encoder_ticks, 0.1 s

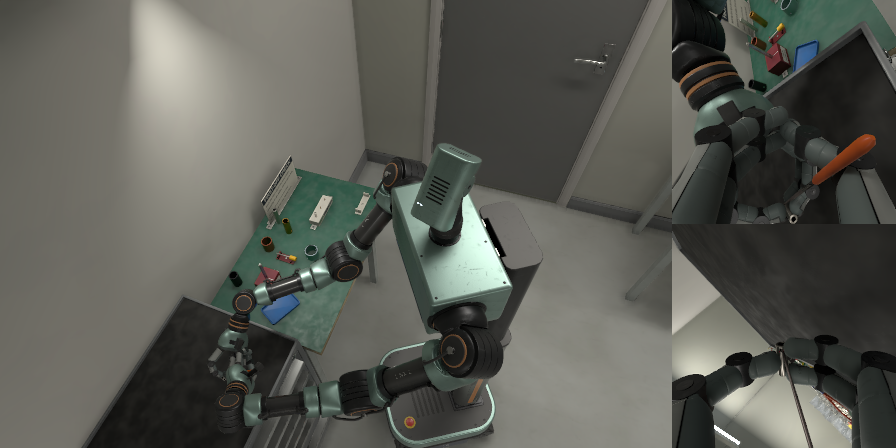R joints 35 -11 53 46 -55 147, 703 33 224, 48 73 -48, -71 0 -71, 2, tips 0 -11 130, 12 8 131, -12 8 131. L joints 42 -5 57 49 -96 -57, 613 6 274, -5 -79 -61, -42 57 -71, 0, tips 0 5 144, 12 -5 146, -12 -5 146. Torso joints 868. Base. Camera 292 513 1533, -1 -58 -81, -98 18 -12
2444,1926,2656,2577,1421,3715,2,0,-11,130,12,8,131,-12,8,131,2526,1990,2692,2608,956,1403,0,0,5,144,12,-5,146,-12,-5,146,868,0,0,2048

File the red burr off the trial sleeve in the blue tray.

2441,1924,2639,2585,1435,3698,0,0,-4,126,12,1,127,-12,4,129,2526,1983,2693,2544,927,1335,0,0,5,144,12,-5,146,-12,-5,146,868,0,0,2048
